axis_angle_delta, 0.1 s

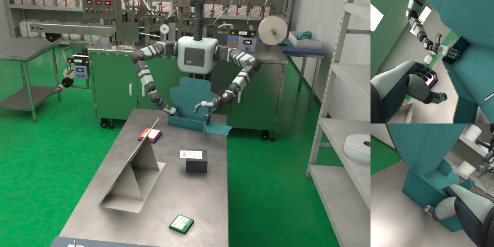R 377 -72 821, -33 5 -94, 2 100 5, 3, tips 17 34 102, 18 50 104, 4 49 103, -11 49 101. L 494 148 936, 3 -38 -93, 2 93 -37, 52, tips 12 -7 105, 18 -72 106, 3 -72 106, -11 -72 102. Base. Camera 2410 544 1814, -87 -23 -44, -27 96 3

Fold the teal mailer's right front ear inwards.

right position: -0.5 -0.2 -1.4; rotation: -0.71 0.70 -0.09 1.3; gripper: 0.1; thumb: 0.1 2.7 -1.5; index: -0.1 -1.8 -0.8; middle: 0.0 -0.6 -0.3; ring: 0.0 -0.1 0.0
left position: 4.7 -1.2 -0.7; rotation: -0.79 0.07 0.61 13.5; gripper: 5.4; thumb: 0.0 0.1 0.0; index: 0.0 -0.1 0.0; middle: 0.0 -0.1 0.0; ring: 0.0 -0.1 0.0
base: 0.0 0.0 0.0
